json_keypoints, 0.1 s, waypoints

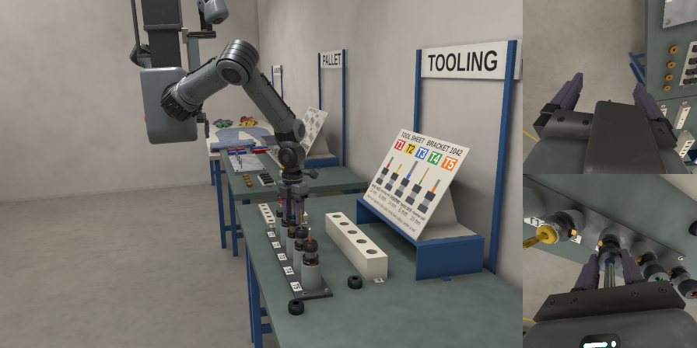R 369 -418 965, -1 0 -100, 56 -83 0, 40. L 100 581 1108, 0 0 -100, 91 -41 0, 94. Base. Camera 69 -1670 1446, 15 96 -25, 98 -17 -5
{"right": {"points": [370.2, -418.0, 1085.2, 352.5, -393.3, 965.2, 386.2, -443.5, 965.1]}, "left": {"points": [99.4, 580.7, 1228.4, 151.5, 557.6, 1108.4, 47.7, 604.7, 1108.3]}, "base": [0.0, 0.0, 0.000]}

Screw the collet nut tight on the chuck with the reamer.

{"right": {"points": [369.7, -418.4, 1085.5, 367.2, -393.7, 965.4, 373.3, -443.8, 965.6]}, "left": {"points": [99.4, 580.6, 1228.9, 151.5, 557.4, 1109.0, 47.7, 604.5, 1108.9]}, "base": [-0.5, 0.0, 0.000]}
